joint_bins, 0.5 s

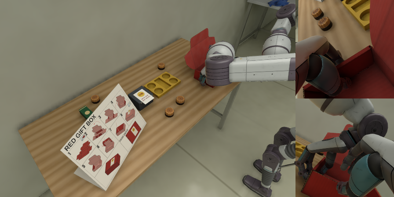R joints 91 28 -119 128 -21 -98 115, 561 48 895, 61 14 -78, 79 3 62, 30, tips 22 33 153, 30 83 155, 6 84 155. L joints 94 32 -101 100 59 -99 162, 662 129 803, 7 -14 -99, -4 -99 14, 9, tips 22 -47 152, 30 -74 154, 6 -79 153. Torso joints 496. Base. Camera 188 1099 1697, 52 -46 -72, -69 -72 -4

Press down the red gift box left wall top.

107 105 135 96 102 124 121 65 128 128 128 128 128 128 128 128 128 128 128 128 128 128 128 128 0 129 127 128 128 128 128 128 128 128 128 128 128 128
